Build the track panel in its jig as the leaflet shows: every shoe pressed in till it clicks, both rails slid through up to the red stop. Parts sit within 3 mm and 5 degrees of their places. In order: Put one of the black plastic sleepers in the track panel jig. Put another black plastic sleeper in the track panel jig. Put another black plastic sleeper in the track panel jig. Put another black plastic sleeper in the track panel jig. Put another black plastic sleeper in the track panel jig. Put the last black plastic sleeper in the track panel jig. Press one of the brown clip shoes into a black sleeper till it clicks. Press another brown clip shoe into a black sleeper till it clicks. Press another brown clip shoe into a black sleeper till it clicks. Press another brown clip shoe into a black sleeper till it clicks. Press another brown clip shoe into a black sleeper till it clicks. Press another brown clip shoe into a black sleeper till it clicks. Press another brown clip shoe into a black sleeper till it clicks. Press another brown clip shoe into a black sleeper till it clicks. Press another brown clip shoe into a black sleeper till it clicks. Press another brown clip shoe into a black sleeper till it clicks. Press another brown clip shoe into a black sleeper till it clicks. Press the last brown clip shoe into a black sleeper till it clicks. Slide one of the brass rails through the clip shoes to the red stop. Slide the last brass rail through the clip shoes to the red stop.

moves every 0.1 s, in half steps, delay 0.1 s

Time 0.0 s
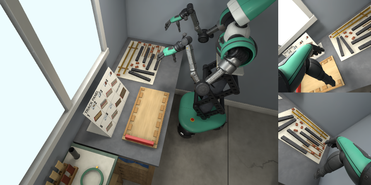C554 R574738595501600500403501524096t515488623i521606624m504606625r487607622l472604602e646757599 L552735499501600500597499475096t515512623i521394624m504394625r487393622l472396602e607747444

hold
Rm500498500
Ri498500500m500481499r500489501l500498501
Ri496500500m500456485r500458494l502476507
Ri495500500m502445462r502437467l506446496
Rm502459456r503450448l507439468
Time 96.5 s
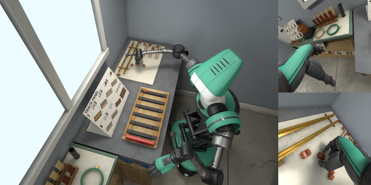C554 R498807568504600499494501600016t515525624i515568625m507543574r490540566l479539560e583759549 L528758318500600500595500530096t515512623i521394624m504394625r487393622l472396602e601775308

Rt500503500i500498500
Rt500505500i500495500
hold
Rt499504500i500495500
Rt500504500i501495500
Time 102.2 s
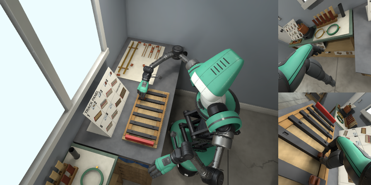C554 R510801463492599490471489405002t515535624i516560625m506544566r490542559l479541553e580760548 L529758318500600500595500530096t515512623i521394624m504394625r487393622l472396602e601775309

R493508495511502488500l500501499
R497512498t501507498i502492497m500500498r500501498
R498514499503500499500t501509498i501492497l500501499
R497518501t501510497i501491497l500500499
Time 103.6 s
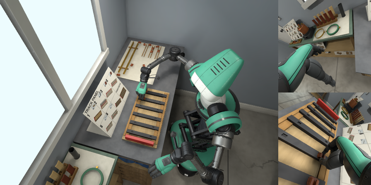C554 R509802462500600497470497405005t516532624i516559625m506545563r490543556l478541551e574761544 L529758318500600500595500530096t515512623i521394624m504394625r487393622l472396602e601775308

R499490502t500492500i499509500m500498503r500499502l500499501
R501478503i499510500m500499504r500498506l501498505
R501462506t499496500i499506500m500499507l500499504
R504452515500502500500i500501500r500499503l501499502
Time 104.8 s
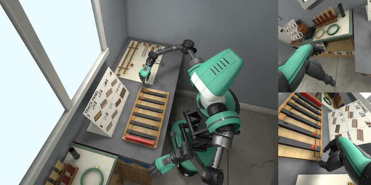C554 R515789497498600496438496422016t515525624i515569625m506543573r490540565l479539559e604750555 L529758318500600500595500530096t515512623i521394624m504394625r487393622l472396602e601775309

R525500638500544500500
R524500639500544500500
R522500638501544498500
R523500637501546498500
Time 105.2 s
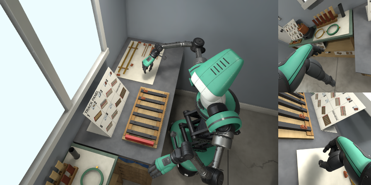C554 R520789525497600497416495445016t515525624i515569625m506543574r490541566l478539559e622747555 L529758318500600500595500530096t515512623i521394624m504394625r487393622l472396602e601775309

R523500637500546500500
R523500637502546501500
R523500637502544501500e524496492
R523500637502544501500e515500496
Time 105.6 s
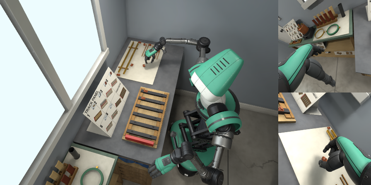C554 R524789553496600498403495475016t515525624i515569625m506543574r490541566l478539559e632744553 L528758318500600500595500530096t515512623i521394624m504394625r487393622l472396602e601775309

R523498637500544500500
R521498636500546500500
R521500636503546499500
R521502633503544499500
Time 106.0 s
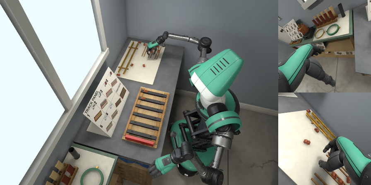C554 R529789581495600499400495505016t515525624i515569625m506543574r490541566l478539559e634743552 L528758318500600500595500530096t515512623i521394624m504394625r487393622l472396602e601775308

R518510616502538501500
R514520597502528501500
R508526563502516501500
R505528535503508499500
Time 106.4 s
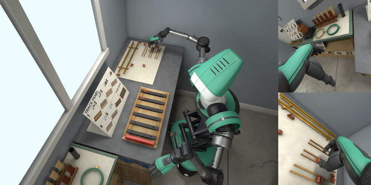C554 R533791605495600500405495531016t515525624i515569625m506543574r490541566l478539559e630743553 L528758318500600500595500530096t515512623i521394624m504394625r487393622l472396602e601775308

R499518512
hold
hold
hold
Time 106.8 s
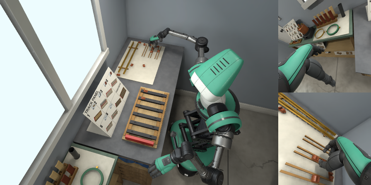C554 R534795609495600502406495535016t515525624i515569625m506543574r490541566l478539559e628744554 L528758318500600500595500530096t515512623i521394624m504394625r487393622l472396602e601775308

hold
R498514499501498498500
R498528499502496497500
R496538499502496497500
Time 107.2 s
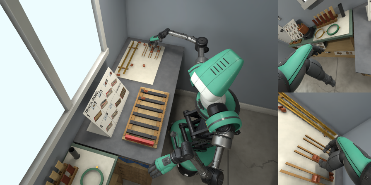C554 R534797609496600502406495534016t515525624i515569625m506543574r490541566l478539559e628744554 L529758318500600500595500530096t515512623i521394624m504394625r487393622l472396602e601775308

R496538499502496497500
R497534498
R498528499
R500518500
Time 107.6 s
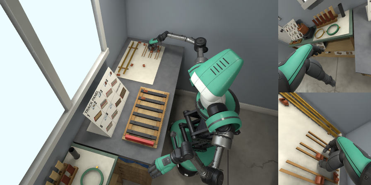C554 R533804609498600503405497532016t515525624i515569625m506543574r490541566l478539559e626745555 L528758318500600500595500530096t515512623i521394624m504394625r487393622l472396602e601775308

R500512500
hold
hold
R500500500
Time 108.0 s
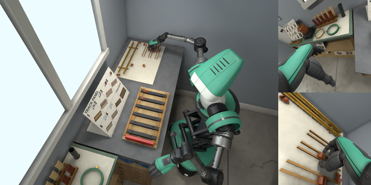C554 R533806609498600503405497532016t515525624i515569625m506543574r490541566l478539559e625746555 L528758318500600500595500530096t515512623i521394624m504394625r487393622l472396602e601775308

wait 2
Rt500504500i500496500
hold
Rt500504500i500496500
Rt500504500i500496500
Ri500496500
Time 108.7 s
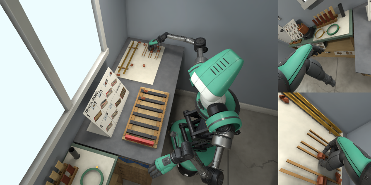C554 R533806609498600503405497532011t515529624i515565625m506543574r490541566l478539559e625746555 L528758318500600500595500530096t515512623i521394624m504394625r487393622l472396602e601775308

Rt500503500i500496500
Rt500503500i500495500
Rt500499500i500499500
Rt501504499i501496499r500500499
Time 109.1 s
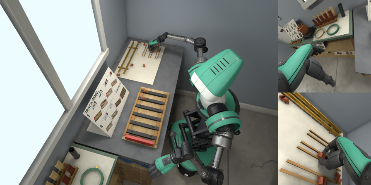C554 R533806609498600503405497532006t515531624i515562626m506543574r490541566l478539559e625746555 L528758318500600500595500530096t515512623i521394624m504394625r487393622l472396602e601775308

Rt501507498i501494498m500500497r500500497l501500498
R500498500
R500494500i501494498m500500497r500500497l501500497
R500488500t500507498i501493498m500500497r500500497
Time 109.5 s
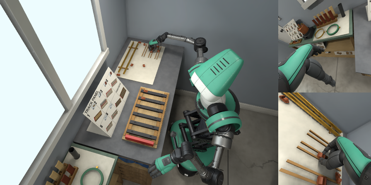C554 R533806609498600503405497532004t515533624i516560625m506544571r490540563l479539557e625746555 L528758318500600500595500530096t515512623i521394624m504394625r487393622l472396602e601775308

R500482500t500505499i501495499m500500497l500500498
R500478500t500504499i500497499m500500497r500501497l500501498
R502476501
R502468497i500496499
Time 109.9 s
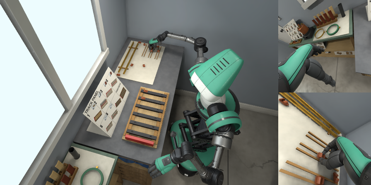C554 R533803609498600503405497532004t515533624i516559625m506544568r490541560l479540555e626745555 L528758318500600500595500530096t515512623i521394624m504394625r487393622l472396602e601775308

R500454493m500500499
R496446471500494500500
R490444440500486500500
R484456407500476500500
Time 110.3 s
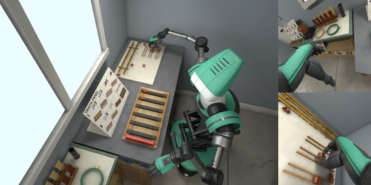C554 R532794605498600503404497529004t515533624i516559625m507544567r490541559l479540554e627744554 L528758318500600500595500530096t515512623i521394624m504394625r487393622l472396602e601775308

R480476380502468501500t501506499i501494498
R477494363501460503500t501507499i501493498m500500499r500501499l500500499
R477500356501458503500t501508498i501492498m500501498r500501498l500501498e519508496
R477500356501458503500t501509497i501492497m500500497
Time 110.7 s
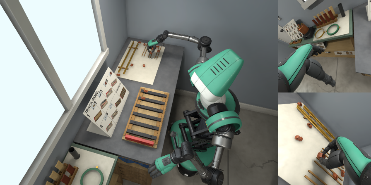C554 R528789581495600504400495507003t515533624i516559625m507544566r490542559l479541554e633741552 L528758318500600500595500530096t515512623i521394624m504394625r487393622l472396602e601775308

R477500356499458502500t501510497i502490497m500501497r499501498l500501498
R475500355498458503500t501511497
R475500355498458503500i502490497
R475500355498458503500
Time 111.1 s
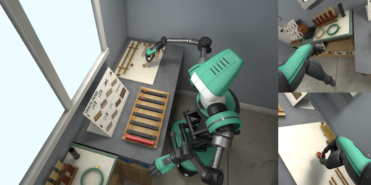C554 R523789552493600503403493478003t515534624i516559625m507545563r490543557l478542551e633743552 L528758318500600500595500530096t515512623i521394624m504394625r487393622l472396602e601775309

R475500355499456502500
R475500355498456503500
R476500358498458503500
R476500358498460503500
